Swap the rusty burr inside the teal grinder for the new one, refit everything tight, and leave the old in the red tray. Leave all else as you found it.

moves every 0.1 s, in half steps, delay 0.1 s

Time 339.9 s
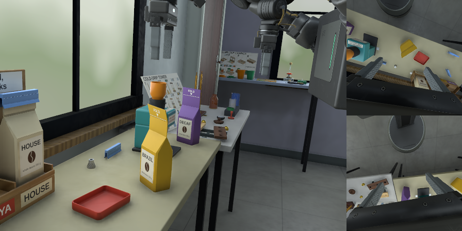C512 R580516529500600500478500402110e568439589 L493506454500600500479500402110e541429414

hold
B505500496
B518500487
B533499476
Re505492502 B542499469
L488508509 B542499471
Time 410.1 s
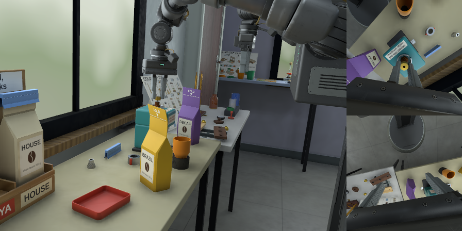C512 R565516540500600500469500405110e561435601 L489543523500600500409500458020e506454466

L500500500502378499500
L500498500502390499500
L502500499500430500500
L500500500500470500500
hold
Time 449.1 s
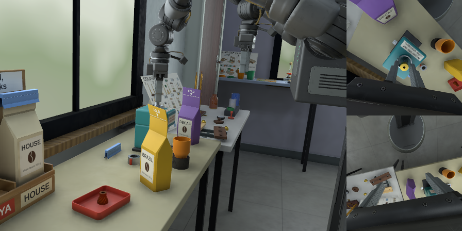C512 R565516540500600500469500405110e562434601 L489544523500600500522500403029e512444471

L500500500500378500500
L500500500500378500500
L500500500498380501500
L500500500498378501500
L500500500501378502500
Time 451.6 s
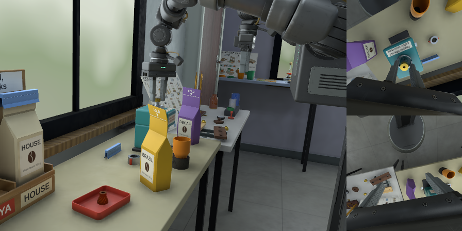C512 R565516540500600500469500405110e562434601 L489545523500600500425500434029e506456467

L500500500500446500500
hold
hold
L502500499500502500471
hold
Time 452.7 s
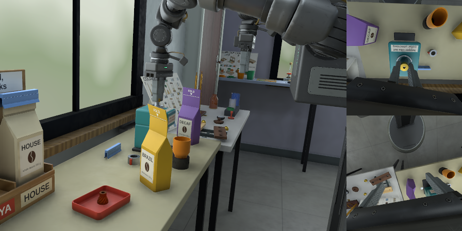C512 R565516540500600500469500405110e562434601 L489545523500600500450500414020e505457466

L500498500500606500500
L501498502500620500500e512470508
L501498502500622500500
L501500502500622500500
L501500502500622500500e516470510
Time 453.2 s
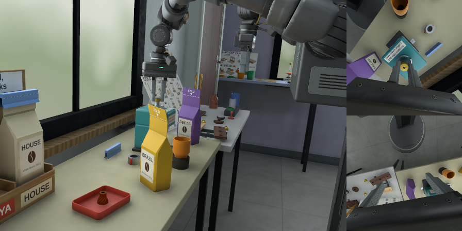C512 R565516540500600500469500405110e561434601 L489545523500600500401500486020e507452468

L501500502500622500500
L501500502500622500500
L501500502499622498500e509488505
L501500502499622498500e501502502
L501500502499622498500
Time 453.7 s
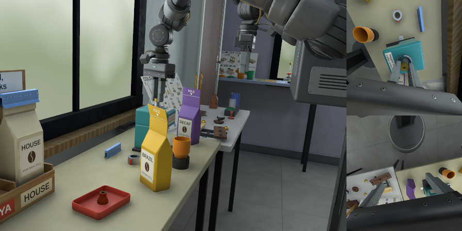C512 R565516540500600500469500405110e561434601 L489545523500600500438500579020e510446470

L503500501500622500500e501500502
L503500501500622500500e498502501
L503500501500622500500e498504501
L502500499500622500500e501500502
L502500499498622501500e500504504
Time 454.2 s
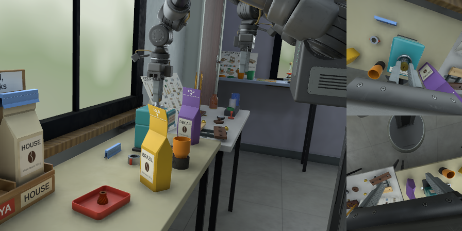C512 R565516540500600500469500405110e562434601 L489545523500600500537500593020e510447470

L502500499498622501500e499502503
L502500499500622500500e501498502
L502500499500622500500e501500502
L502500499498622501500e501502502
L502500499500622500500e500502504
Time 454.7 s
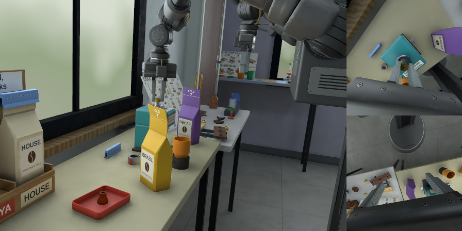C512 R565516540500600500469500405110e562434601 L489545523500600500599500514020e511446470

L500500500500622500500e499502503
L500500500500622500500e501500502
L500500500500622500500e501498502
L500500500500620500500
L500500500500622500500
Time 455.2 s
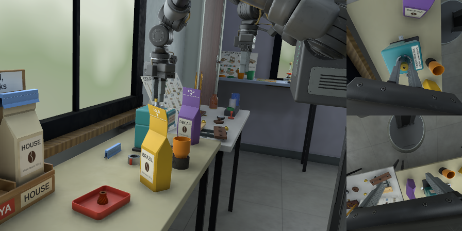C512 R565516540500600500469500405110e562434601 L489545523500600500562500422020e511446470

L500500500500622500500
L500500500500596500500
L500500500500552500500
L500500500500518500500
hold
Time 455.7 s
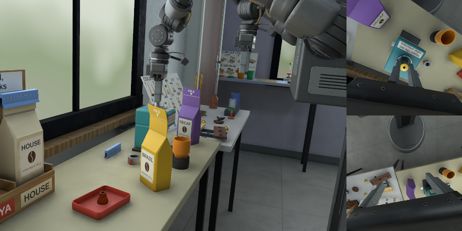C512 R565516540500600500469500405110e561434601 L489545523500600500492500400020e514442472

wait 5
L498502501
hold
hold
hold
L498502501500500500510
L498502501500500500509
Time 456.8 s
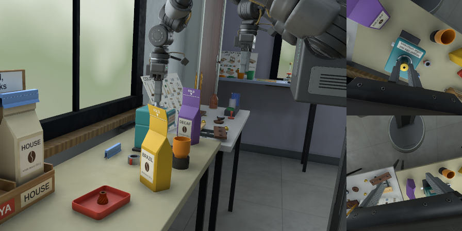C512 R565516540500600500469500405110e561434601 L489545523500600500491500400020e514442473

hold
hold
L502498499500492500500
L502498499500454500500
L502500499500410500500
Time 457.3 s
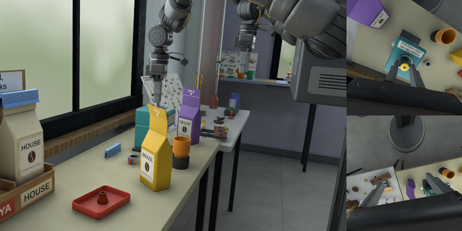C512 R565516540500600500469500405110e561434601 L489545523500600500493500400029e514442473

L500500500500384500500
L498500501500380500500
L500500500500380500500
L500500500498380501500
L502500499498378501500
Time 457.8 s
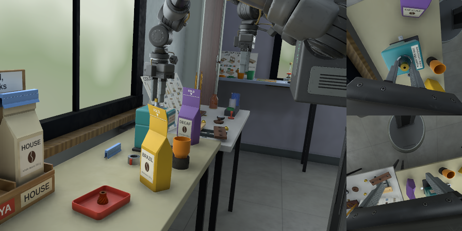C512 R565516540500600500469500405110e561434601 L489545523500600500567500425029e510448469

L500500500500378500500
L500500500501378502500
L500500500501380502500
L502500499500380500500
L500500500500380500500e497510499
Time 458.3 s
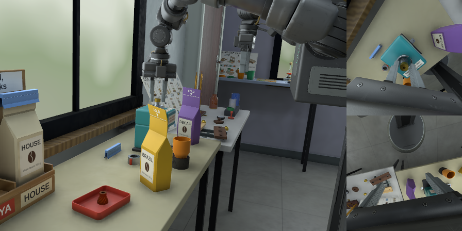C512 R565516540500600500469500405110e561434601 L489545523500600500595500530029e506455467

L500500500500378500500e501502502
L500498500500380500500e502496505
L500498500500380500500e498504501
L500500500500378500500e500500500
L500502500500378500500e500500500
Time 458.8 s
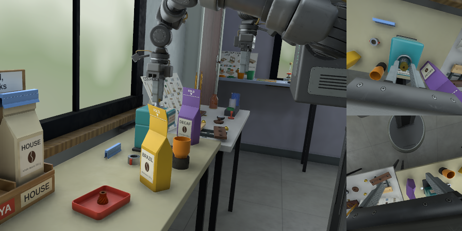C512 R565516540500600500469500405110e562434601 L489545523500600500523500597029e506457467

L502500499500378500500e500500500
L502500499500378500500e501496502
L502500499500378500500e500498500
L500498500500378500500e501498502
L500500500500378500500e501500502
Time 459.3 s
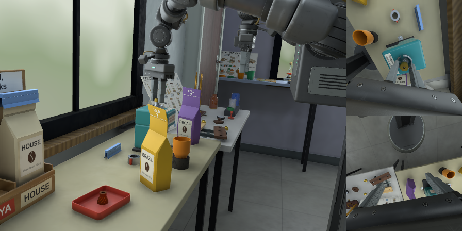C512 R565516540500600500469500405110e561434601 L489545523500600500428500569029e506456467

L500500500500378500500e501500502
L500500500500378500500e500502500
L500500500500378500500e498506501
L500500500500380500500e500500500
L500500500500378500500
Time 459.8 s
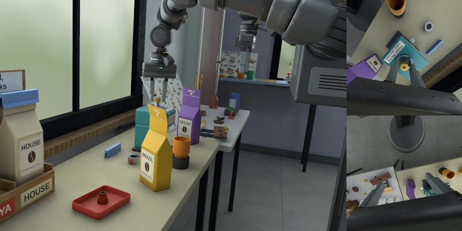C512 R565516540500600500469500405110e562434601 L489545523500600500404500473029e505457467

L500500500500386500500e496510495
L499500498500426500500
L500498500500468500500
L502500499
L502500499500500500471
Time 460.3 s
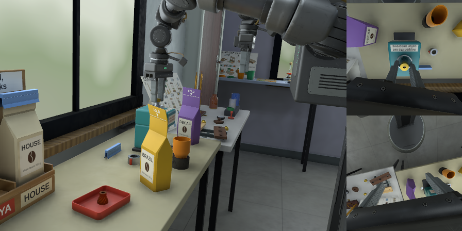C512 R565516540500600500469500405110e562434601 L489545523500600500448500414029e505458466

hold
hold
hold
L500500500500508500500
L500500500500546500500
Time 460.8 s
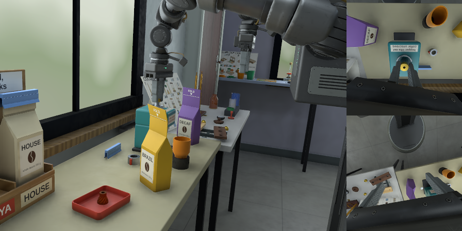C512 R565516540500600500469500405110e562434601 L489545523500600500448500414020e505458466

L500500500500590500500
L500500500500616500500
L500500500500622500500e513470509
L500500500500622500500
L500500500500616500500
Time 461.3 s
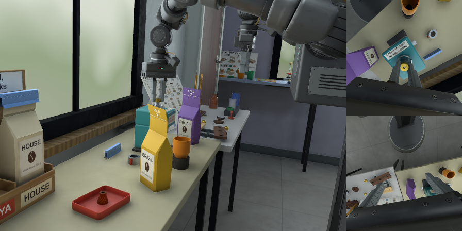C512 R565516540500600500469500405110e562434601 L489545523500600500405500468020e506454467

L500500500500592500500
L500500500500564500500
L500500500500544500500
L500500500500540500500
L500500500500540500500e508486507
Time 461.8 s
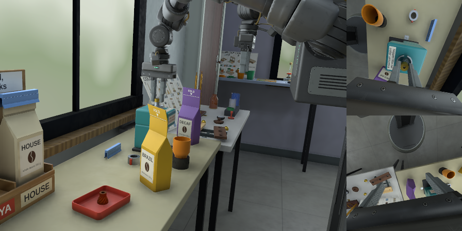C512 R565516540500600500469500405110e562434601 L489545523500600500406500535020e508450468

L500500500500546500500
L500500500500570500500
L500500500500598500500e505494506
L500500500500618500500e501500502
L500500500500620500500
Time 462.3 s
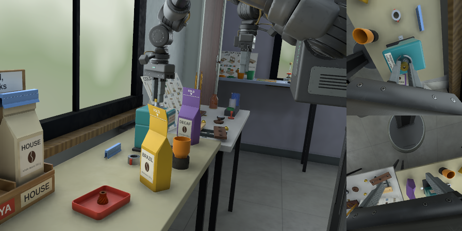C512 R565516540500600500469500405110e561434601 L489545523500600500441500581020e510447470

L500500500500622500500e502500504
L500500500500622500500e498504501
L500500500500624500500e498504501
L500500500500622500500e502498504
L500500500500622500500e498504501
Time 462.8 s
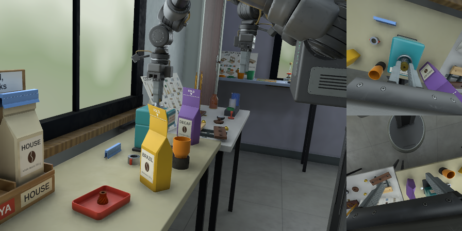C512 R565516540500600500469500405110e562434601 L489545523500600500540500592020e510447470

L500500500500622500500
L501500502500620500500e501500502
L501500502500622500500e498504501
L501500502500622500500e495508498
L501500502500622500500
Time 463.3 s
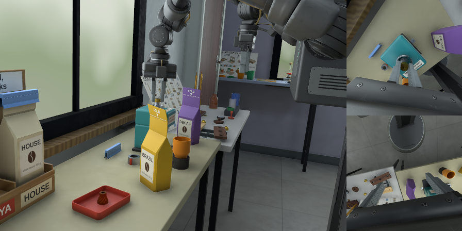C512 R565516540500600500469500405110e562434601 L489545523500600500599500513020e510447470

L501500502500620500500e501500502
L501500502500622500500e501500502
L500500500500478500500e501498502
hold
L500500500
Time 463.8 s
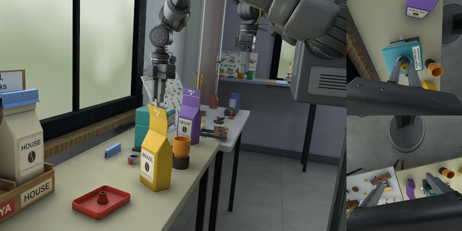C512 R565516540500600500469500405110e561434601 L489545523500600500579500439020e510447470

hold
hold
L500500500500510500500e497506497
L500500500500522500500e493510494
L500500500500522500500
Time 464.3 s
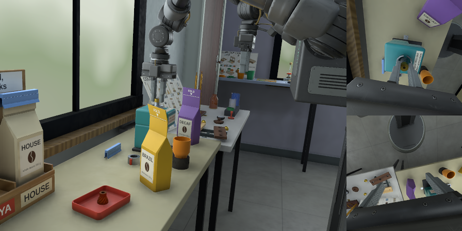C512 R565516540500600500469500405110e561434601 L489545523500600500592500460020e510447470

hold
L500500500500506500500
hold
hold
L500500500500504500536
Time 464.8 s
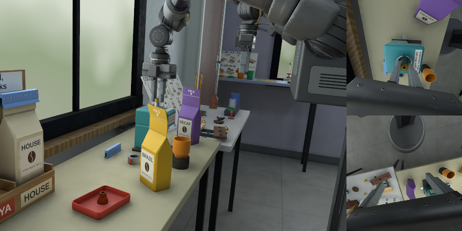C512 R565516540500600500469500405110e561434601 L489545523500600500588500452019e510448470

hold
hold
hold
hold
hold
L500490500
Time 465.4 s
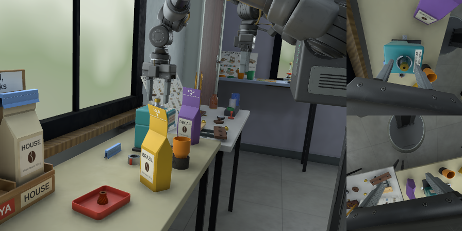C512 R565516540500600500469500405110e561434601 L489545523500600500587500451055e510448470

L500474500
L498454495500478500500
L496440486500442500500
L490442467500410500500
L480458447500396500500
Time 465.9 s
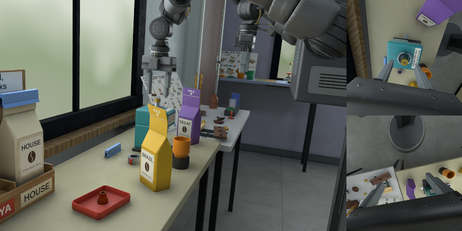C512 R565516540500600500469500405110e561434601 L489539522500600500591500459055e511444467

L473482431500390500500
L469506426500390500500
L471526427500388500500
L474538433500388500500
L477548440500390500500
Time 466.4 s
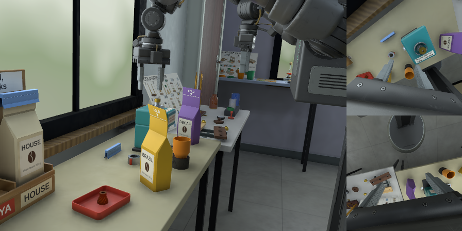C512 R565516540500600500469500405110e561434601 L482534506500600500584500555055e505446451

L478558446500392500500e478552453
L480566452500390500500e481554458
L483570457500390500500e483554468
L486572465500388500500e487548475
L489576470500388500500e488552479
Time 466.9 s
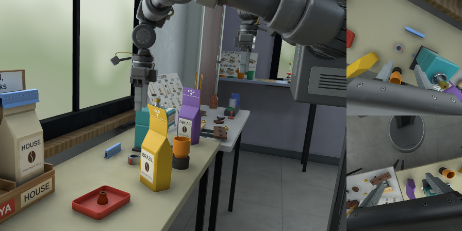C512 R565516540500600500469500405110e562434601 L477549493500600500505500600055e499459440

L492578477500388500500
L494580481500388500500
L494578487500394500500
L497576493500400500500
L499562498500424500500
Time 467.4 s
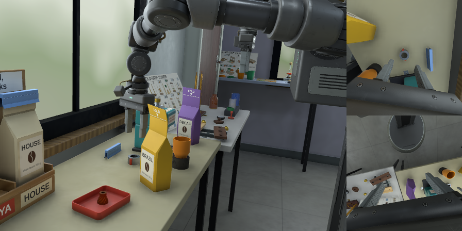C512 R565516540500600500469500405110e561434601 L475568488500600500421500562055e497476436

L500544500500460500500
L500522500501488502500
L500510500
hold
hold
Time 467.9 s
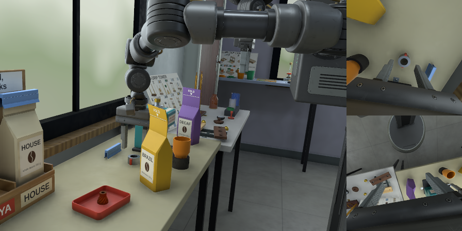C512 R565516540500600500469500405110e561434601 L475578487500600500405500531055e496484436

hold
L502512499
L502528499
L502538499e499516512
L500536500e499516512
L500522500
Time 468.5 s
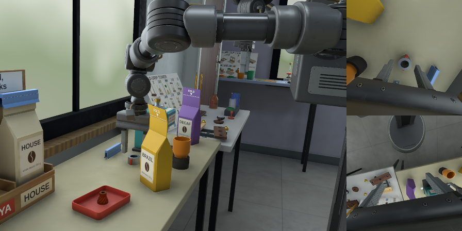C512 R565516540500600500469500405110e561434601 L475583487500600500405500531055e497487437

L503508501500500500500
hold
L500500500500500500460
L500500500500500500460
L500500500500500500460
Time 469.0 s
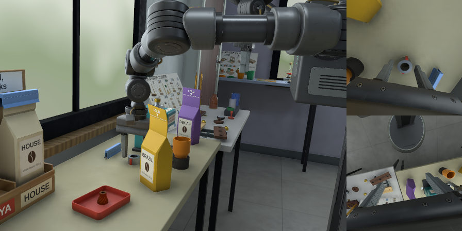C512 R565516540500600500469500405110e562434601 L475586487500600500405500531055e497488437

L500500500500500500460
L500500500500500500490
L500500500500500500490
L500496500500500500490
L500476500
L500448500
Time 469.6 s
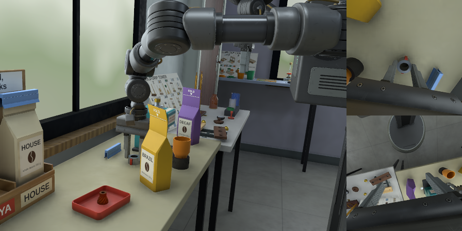C512 R565516540500600500469500405110e562434601 L475586487500600500405500531036e497488437

L502418505
L505398511e502424499
L510388522e506408517
L514386535e511396530
L521392550e515408544
